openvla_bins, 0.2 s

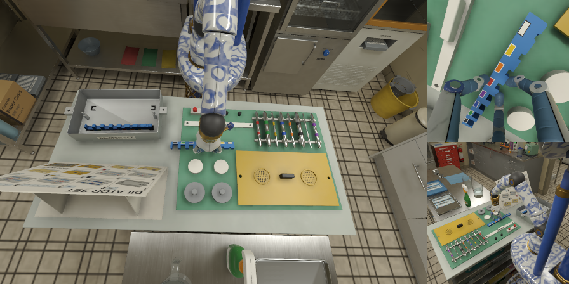R -26 17 770, -9 27 96, 2 96 -27, 31, tips 0 -26 147, 18 13 145, -18 13 145. Base. Camera 732, 8 -41 -91

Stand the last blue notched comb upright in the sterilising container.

128 125 127 101 129 125 29 128 128 128 128 128 128 128 128 128 128 128 128
